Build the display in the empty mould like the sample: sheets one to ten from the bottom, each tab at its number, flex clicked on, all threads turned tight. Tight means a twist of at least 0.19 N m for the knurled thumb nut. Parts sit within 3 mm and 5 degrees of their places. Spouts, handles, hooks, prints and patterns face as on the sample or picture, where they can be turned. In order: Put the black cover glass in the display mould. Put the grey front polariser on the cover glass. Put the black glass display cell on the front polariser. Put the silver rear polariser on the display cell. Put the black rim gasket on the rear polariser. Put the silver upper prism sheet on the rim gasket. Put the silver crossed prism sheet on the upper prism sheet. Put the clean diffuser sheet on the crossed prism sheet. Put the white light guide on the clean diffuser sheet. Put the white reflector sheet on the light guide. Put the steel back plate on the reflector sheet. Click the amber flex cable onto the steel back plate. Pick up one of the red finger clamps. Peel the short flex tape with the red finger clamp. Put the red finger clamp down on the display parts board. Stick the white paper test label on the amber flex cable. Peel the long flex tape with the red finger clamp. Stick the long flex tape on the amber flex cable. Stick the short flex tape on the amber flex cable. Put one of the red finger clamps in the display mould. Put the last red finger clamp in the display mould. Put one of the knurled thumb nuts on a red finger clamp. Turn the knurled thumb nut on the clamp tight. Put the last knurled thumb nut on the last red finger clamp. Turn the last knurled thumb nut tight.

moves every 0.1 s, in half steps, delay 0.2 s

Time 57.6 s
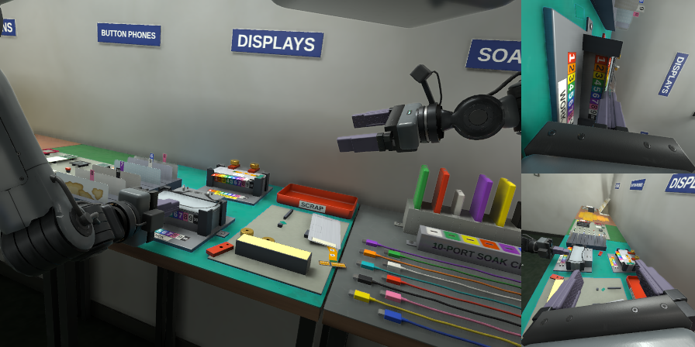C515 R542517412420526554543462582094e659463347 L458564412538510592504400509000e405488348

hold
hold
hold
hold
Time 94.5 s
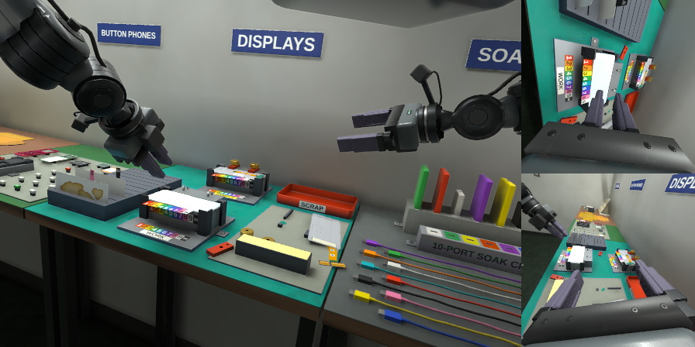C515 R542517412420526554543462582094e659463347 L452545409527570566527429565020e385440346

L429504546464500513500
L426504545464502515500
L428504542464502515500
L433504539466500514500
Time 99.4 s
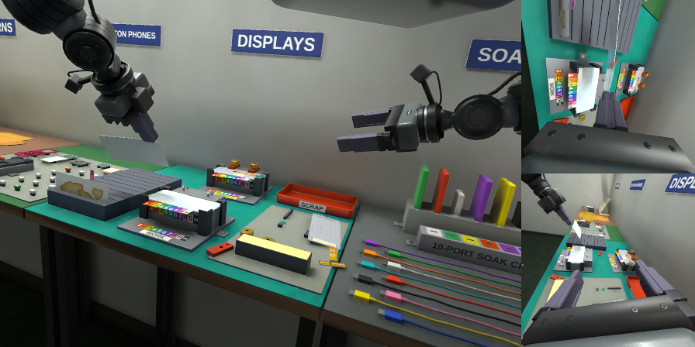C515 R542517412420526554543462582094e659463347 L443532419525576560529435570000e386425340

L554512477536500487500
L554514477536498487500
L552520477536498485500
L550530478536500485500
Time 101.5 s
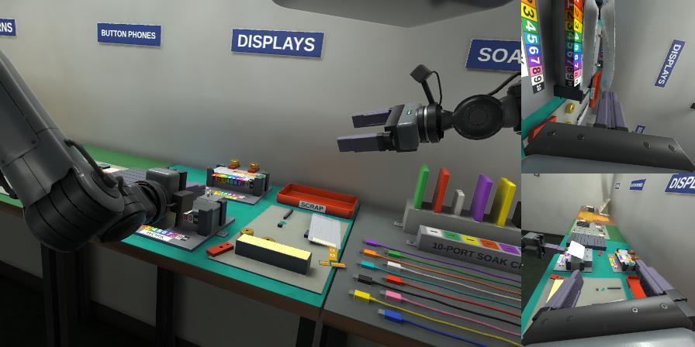C515 R542517412420526554543462582094e659463347 L472551405538510592504400509000e403485347

L500542500e522524482
L502544500e524522480
L502534500e520516481
L500528500e517512484
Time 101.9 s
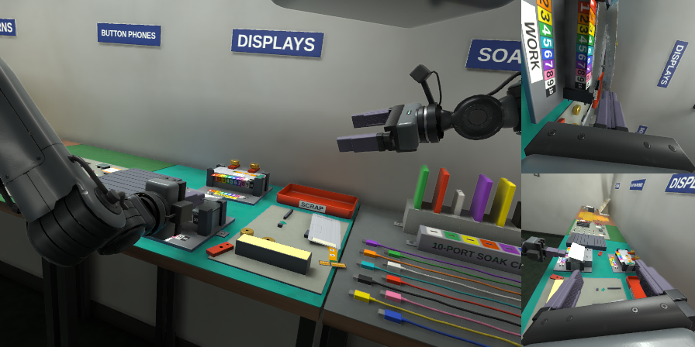C515 R542517412420526554543462582094e659463347 L472556405538510592504400509000e405487345

L500522500500500500520e514510488
L500512500
hold
hold
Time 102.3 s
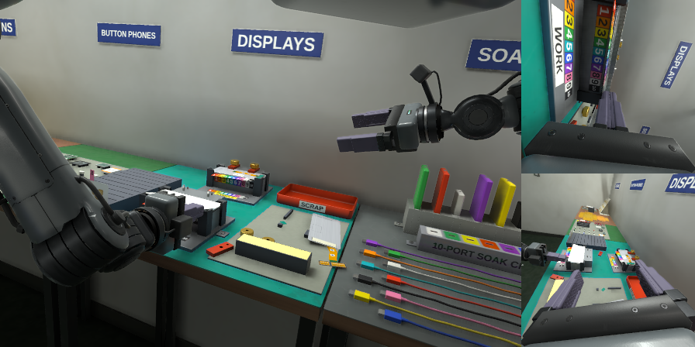C515 R542517412420526554543462582094e659463347 L472562405538510592504400509000e409491341

L500500502
hold
hold
hold
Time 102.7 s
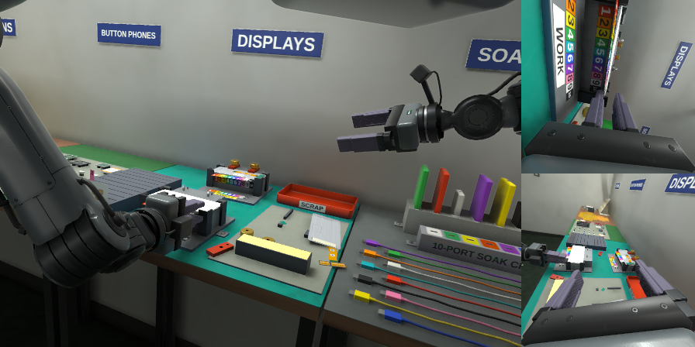C515 R542517412420526554543462582094e659463347 L472563405538510592504400509020e410491341

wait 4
L502500500
hold
hold
hold
L490486478e491482480
L482470461e480466468
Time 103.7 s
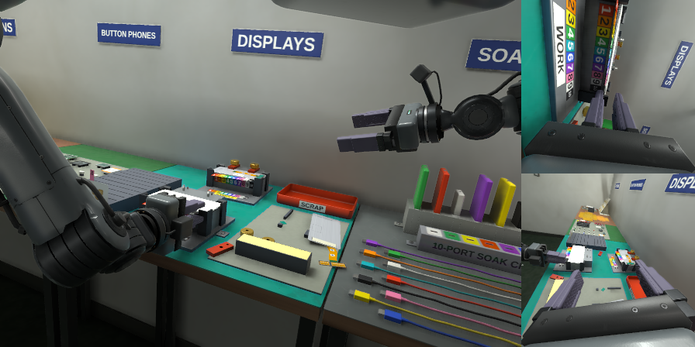C515 R542517412420526554543462582094e659463347 L472563405538510592504400509020e410491341

L486454468
L496446491
L500464502
hold
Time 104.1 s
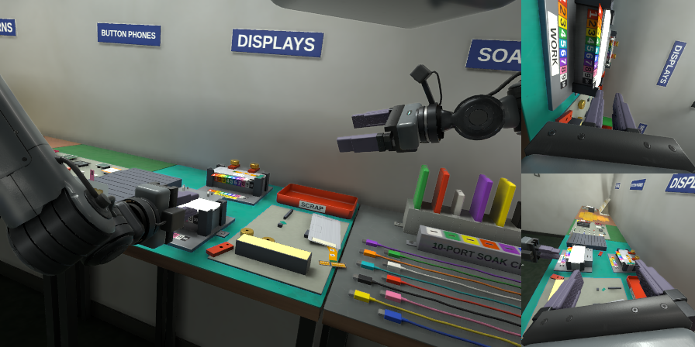C515 R542517412420526554543462582094e659463347 L469557399538510592504401509020e406485337

hold
hold
L497494503489500505500
L495488505476500510500
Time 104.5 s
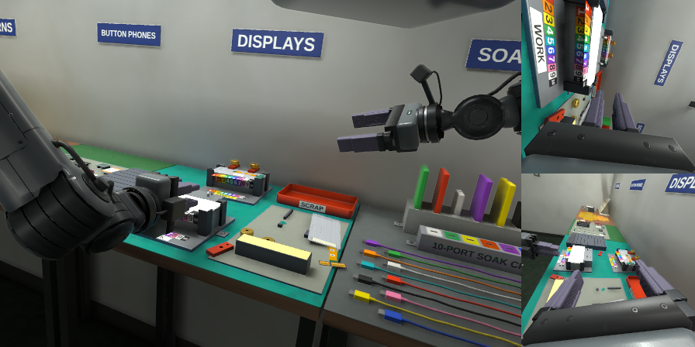C515 R542517412420526554543462582094e659463347 L470552399538510592504400509020e403482337

L492484508470500513500
L494482510468500514500
L497482513466500514500
L498482519464500513540
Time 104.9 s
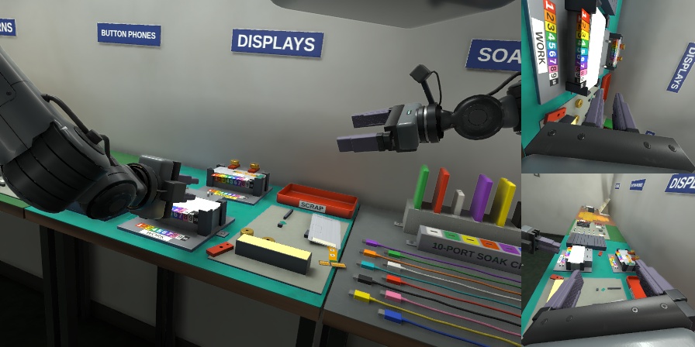C515 R542517412420526554543462582094e659463347 L468550401536529589511404527020e397474339

L500484525464498505540
L503482530465494498540
L507482537464492496540
L509484545464492496540
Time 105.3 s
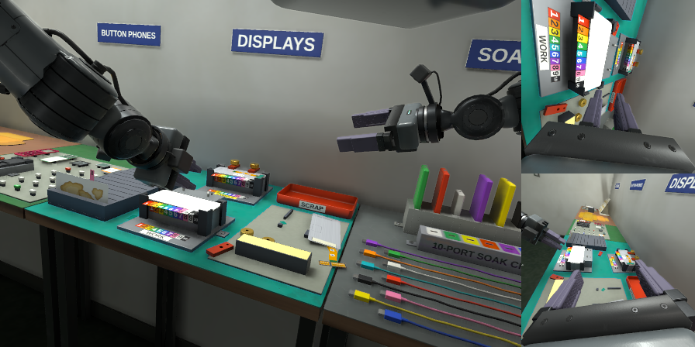C515 R542517412420526554543462582094e659463347 L468546405533554578516416552031e390461343

L510484551464492494540
L512484551464492494530
L511486547466492496500
L510486543468494497500e495498547
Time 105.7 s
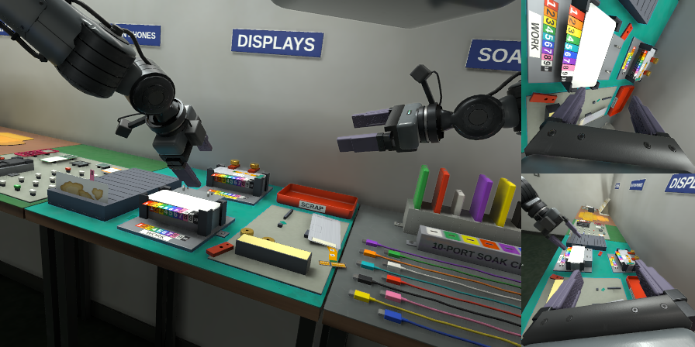C515 R542517412420526554543462582094e659463347 L470543414531570564511430571078e387454348

L510486541470494497500e497504563
L510486541470494495500e501516572
L511488538468494495500e509526588
L510488543464492496500e517530605
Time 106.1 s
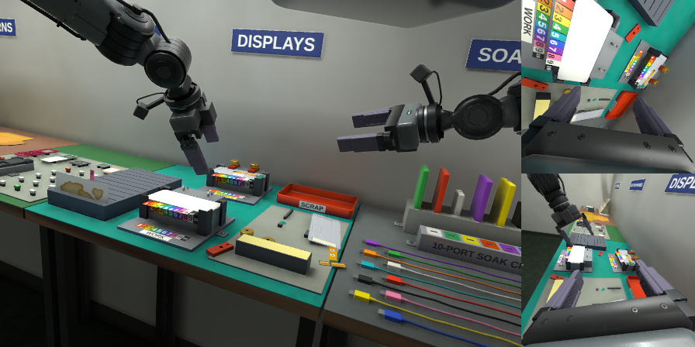C515 R542517412420526554543462582094e659463347 L473539426530583546504451587094e386454358

L512484549462492497500e525526613
L514482548462492497500
L515484546462492497500e531506604
L514484540466492496500e531498587
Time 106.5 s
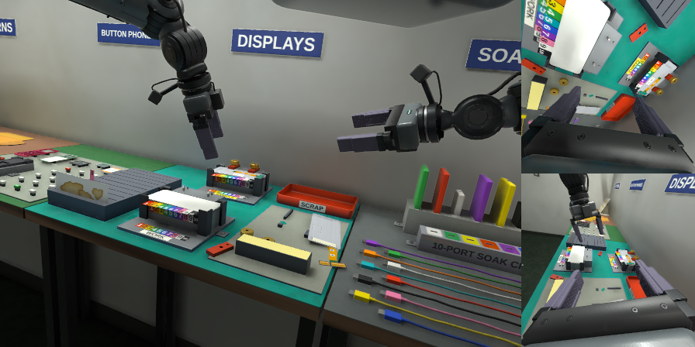C515 R542517412420526554543462582094e659463347 L475535436530592526497474596094e389459379

L510486533472494496500e529496567
L507490521481496498500e519494545
L505494511489498498500e510492526
Le505494511
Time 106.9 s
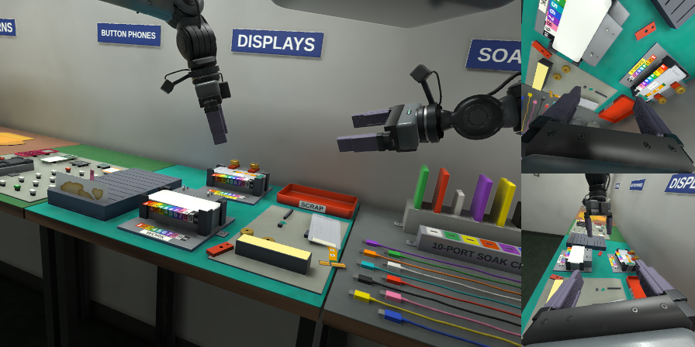C515 R542517412420526554543462582094e659463347 L477532444532595508492495600094e395459397

L500502500498500500500
hold
hold
hold
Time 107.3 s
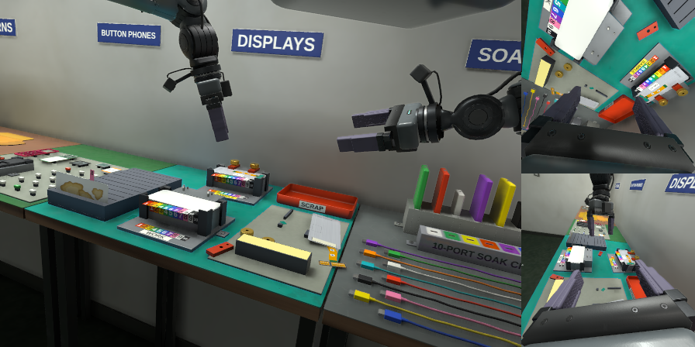C515 R542517412420526554543462582094e659463347 L478531445532595503491500600094e397458401

B499500499
B493501491
B483502477
B471504462
B461505450
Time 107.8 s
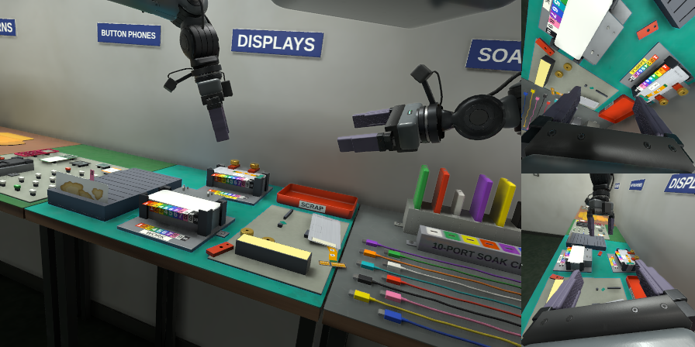C515 R542517412420526555544462582094e659463345 L478531445532595503491500600094e397458401

B454506440
B449508433
B446509430
B446508430
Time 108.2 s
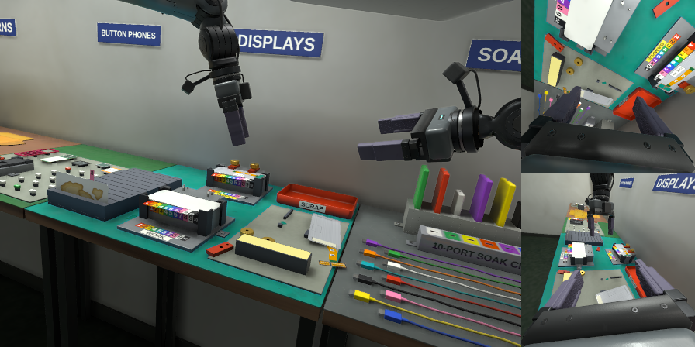C515 R550517393430526566555462574094e655463310 L492531436532595498507500600094e405458404

B449508433
B455507440
L499498502 B463506451
B472504463
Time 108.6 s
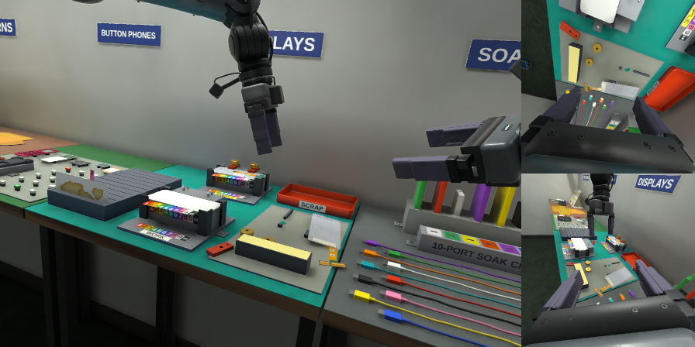C515 R555517367443526578568462562094e640463261 L506531420531595492525500597094e416458406

B483502477
hold
hold
hold
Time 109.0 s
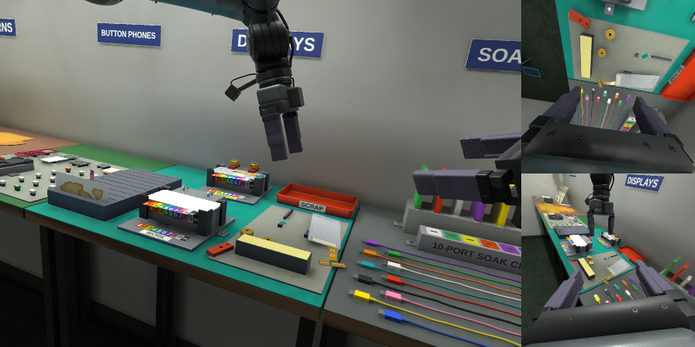C515 R555517347455526586577462552094e628463235 L514531407529595487539500592094e422458406

hold
hold
hold
hold
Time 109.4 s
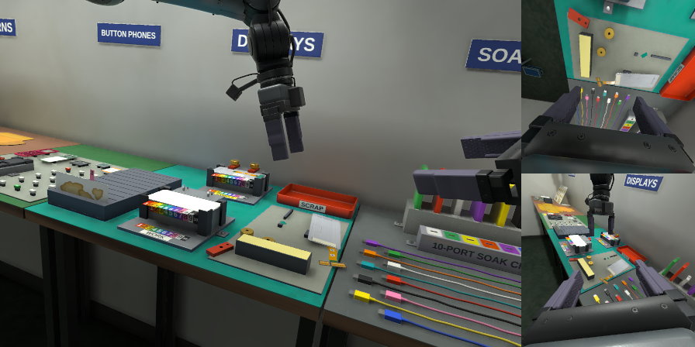C515 R555517348455526586577462552094e628463235 L515531408530595488539500592094e422458407

hold
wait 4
L504504501500504502491
L507510504502510501500
L514516509505518503500e525496517
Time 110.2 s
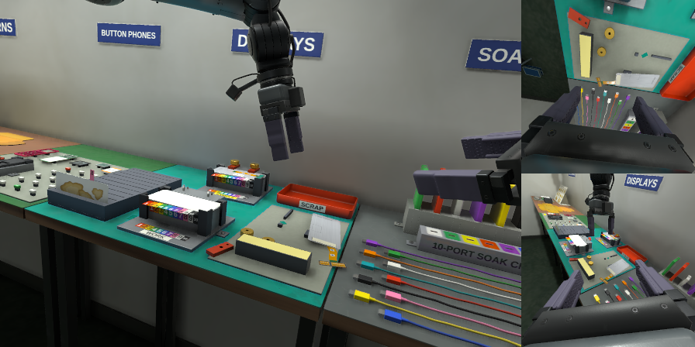C515 R555517348455526586577462552094e628463235 L515531407530595488539500592094e422458406

L517520510505526505500e539490526
L522524513506530507500e548488530
L522530513506534507500e555482532
L524530515506534507500
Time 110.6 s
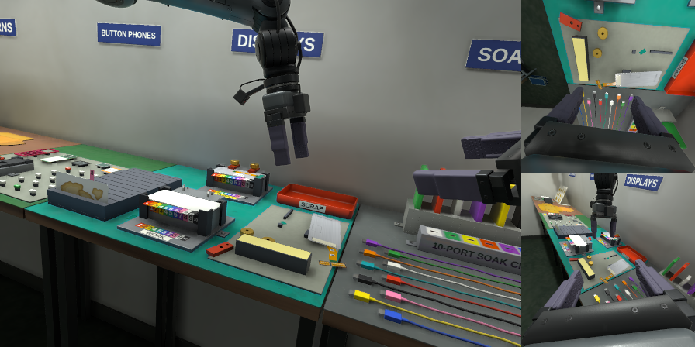C515 R555517348455526586577462552094e628463235 L517534409525596487551498586085e428458410

L525528517508534506500
L524530515508536508500
L524530515508536508500
L524528515508534506500e562488518
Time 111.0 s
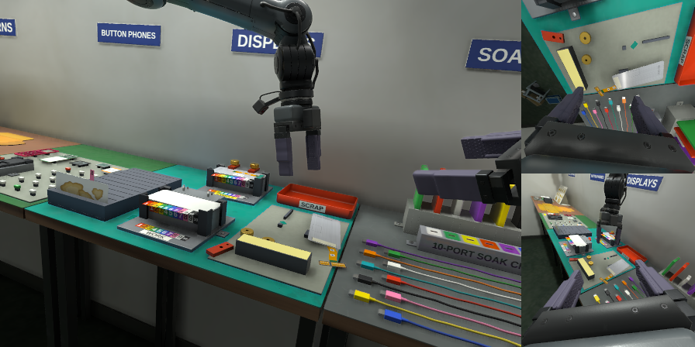C515 R555517348455526586577462552094e628463235 L522540412518597486569498572085e441456416

L525528517506534507500e562480518
L523528519506534507500e562490512
L525530517508534506500
L525530517508534506500
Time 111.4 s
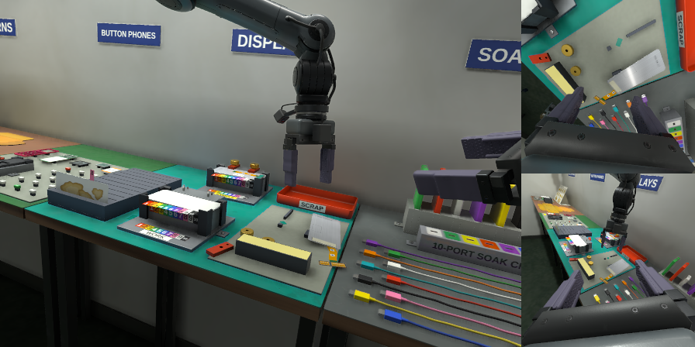C515 R555517348455526586577462552094e628463235 L527547415508599488586499551085e455454420

L525530517508534508500
L525528517508534508500
L525528517508534506500
L525528517508536506500
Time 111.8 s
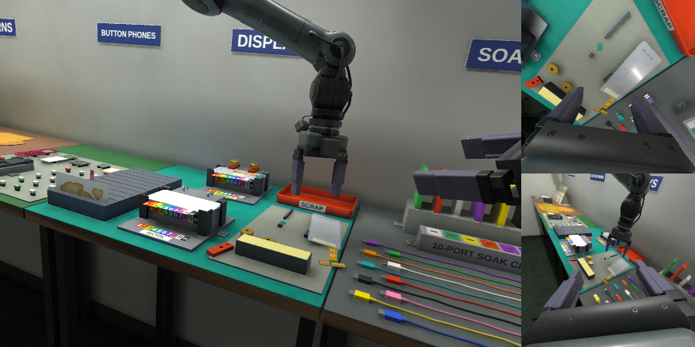C515 R555517348455526586577462552094e628463235 L533554420499600492597503523085e468455420

L525528517508536506500
L525528517506532507500
L522524515506528507500
L515516511505520503500
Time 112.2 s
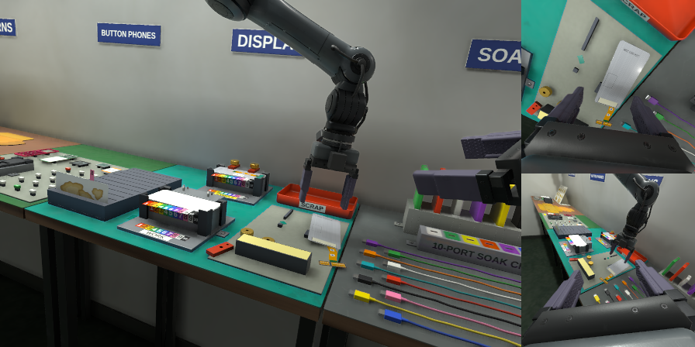C515 R555517348455526586577462552094e628463235 L539561423492600499600508496085e481456419

L508510506502512501500
L503506503502508501500
L507504502502506501500
hold
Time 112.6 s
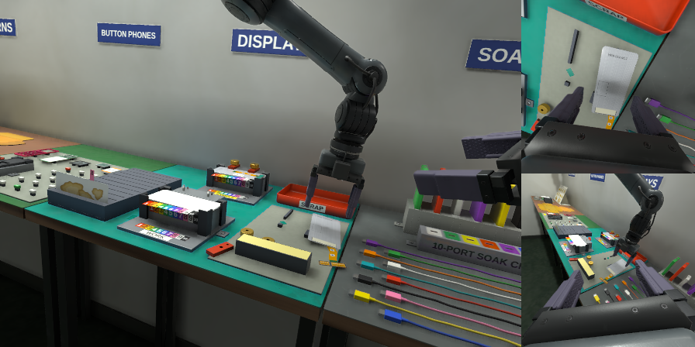C515 R555517348455526586577462552094e628463235 L542565426489599503597511480085e488457417

hold
hold
hold
hold
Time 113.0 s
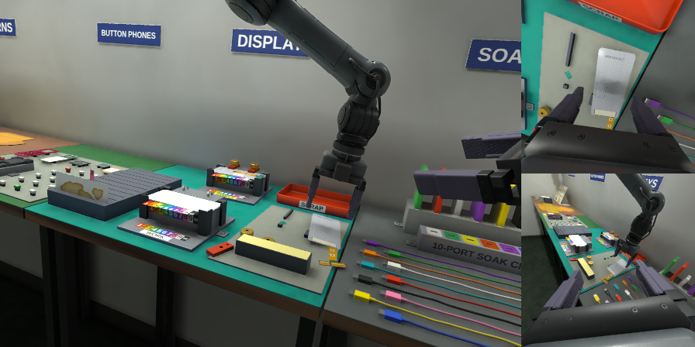C515 R555517348455526586577462552094e628463235 L543565426488599505597512477085e490457417

L500522500
L498542500502500501500
L500542498
L500534500502498501500
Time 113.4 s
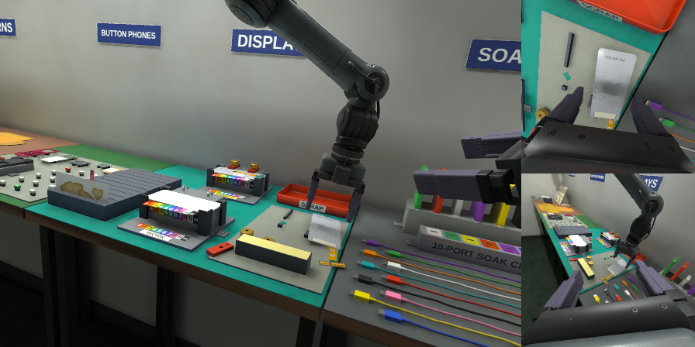C515 R555517348455526586577462552094e628463235 L543568427488599505597513477085e490458416

L500528502
L500522500
L500512500
hold
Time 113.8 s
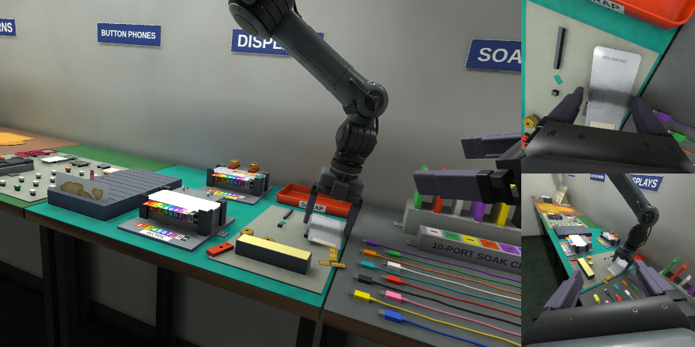C515 R555517348455526586577462552094e628463235 L543576426487599506597514478085e493464413

L500504500500500500497
hold
hold
hold
hold
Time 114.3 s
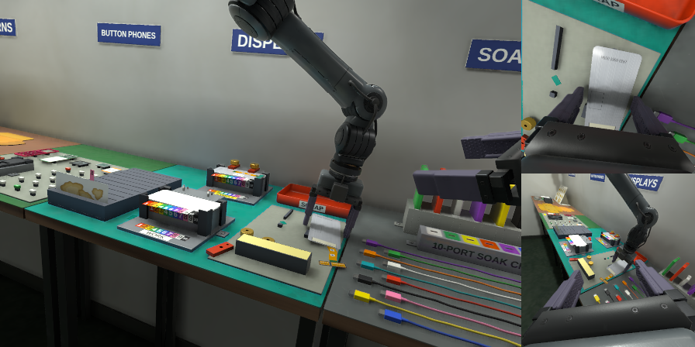C515 R555517348455526586577462552094e628463235 L543576427488599506597513478085e493464413

L498502500500500502497
hold
L498502500502500501497
hold
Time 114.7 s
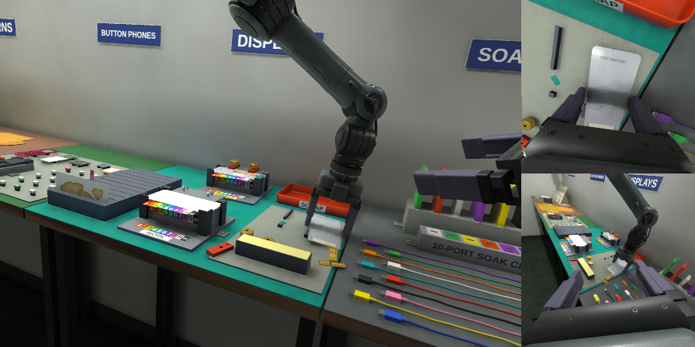C515 R555517348455526586577462552094e628463235 L543576426488599506597513478079e494464413

L496502501500500500497
hold
L496502499500500502497
hold
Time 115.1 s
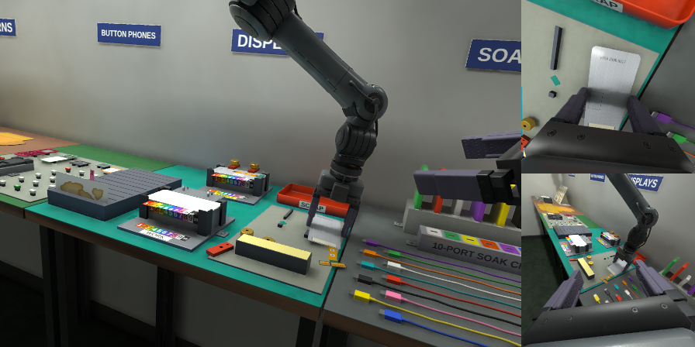C515 R555517348455526586577462552094e628463235 L544576427488599506597513478073e493464413

L496502499500500502497
hold
L500502500500500502497
hold
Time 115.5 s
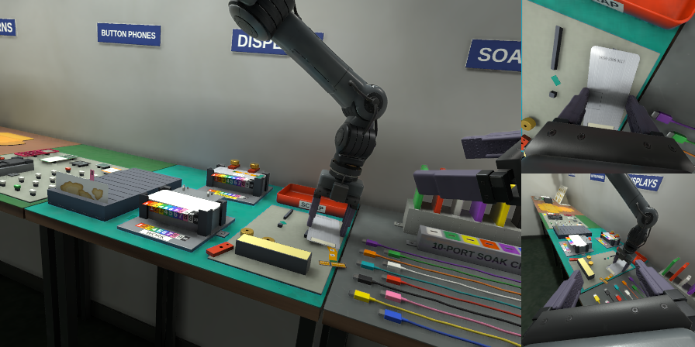C515 R555517348455526586577462552094e628463235 L543576427488599506597513478067e493464413

L500502500500500500497
hold
L500502500500500500497
hold
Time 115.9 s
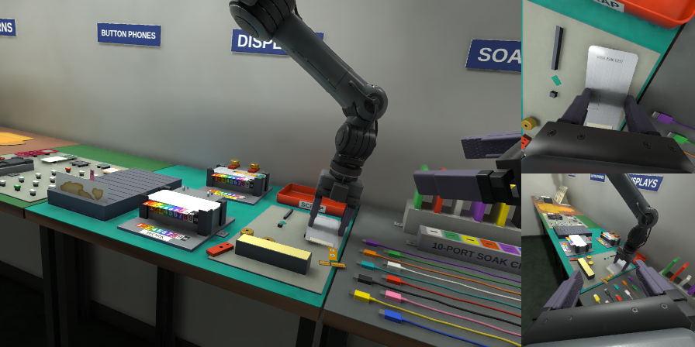C515 R555517348455526586577462552094e628463235 L543576427487599506597514478061e494464413

L500502498500500500497
hold
L500502498500500500497
hold
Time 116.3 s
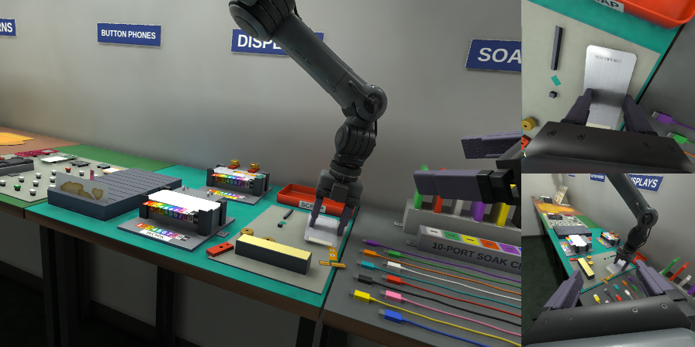C515 R555517348455526586577462552094e628463235 L543577427487599506597513478055e493464413

L500500500500500500497
hold
L500502500500500500497
hold
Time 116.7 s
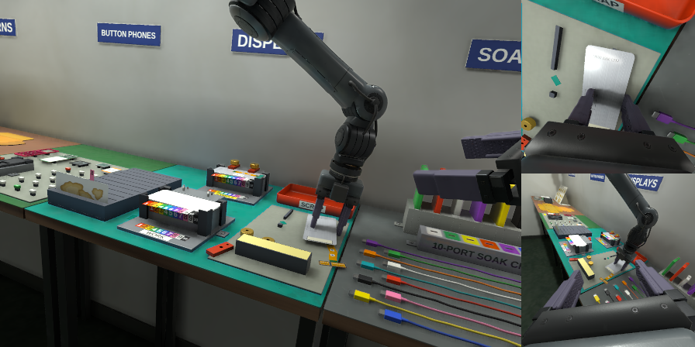C515 R555517348455526586577462552094e628463235 L543577427487599506597514478049e494464413

L498502500500500500497
hold
L500502498502500500497
hold
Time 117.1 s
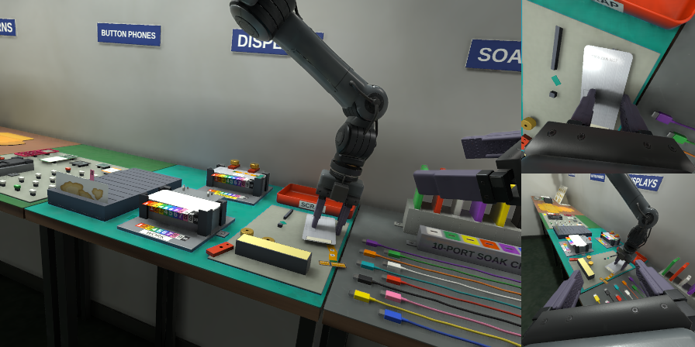C515 R555517348455526586577462552094e628463235 L543576427487599506597514478044e494464413

L500502498500500500497
hold
L500502500500500498497
hold
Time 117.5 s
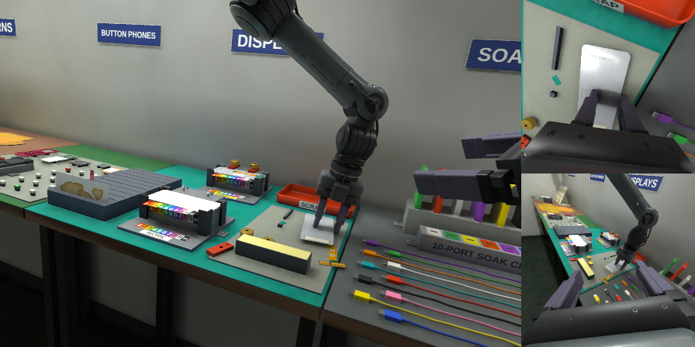C515 R555517348455526586577462552094e628463235 L543576427487599506597514478037e494464413

L498502500500500500497
hold
L500502498500500500497
hold
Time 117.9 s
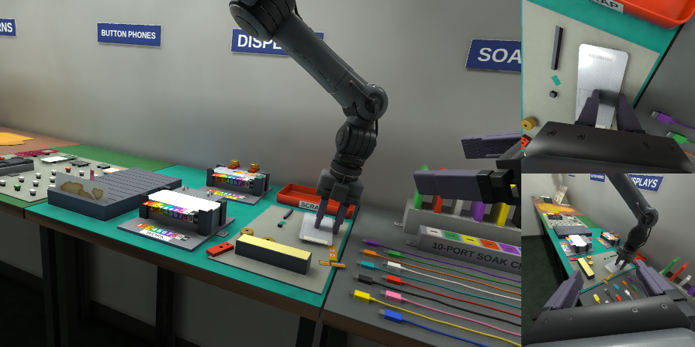C515 R555517348455526586577462552094e628463235 L543576427487599506597514478031e494464413

L500502500500500500497
hold
L500502500500500500497
hold
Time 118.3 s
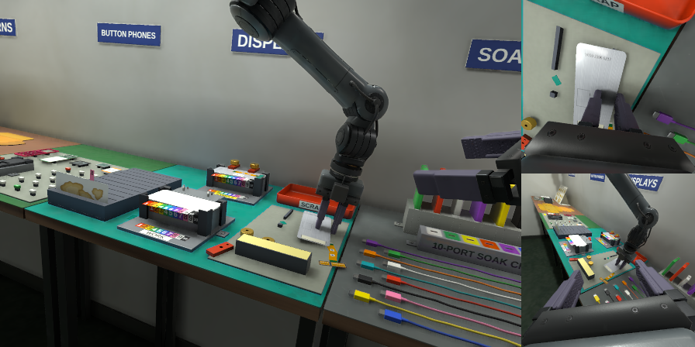C515 R555517348455526586577462552094e628463235 L543576427487599506597514478026e494464413

L498502499500500498497
hold
L498502500500500500497
L500502500
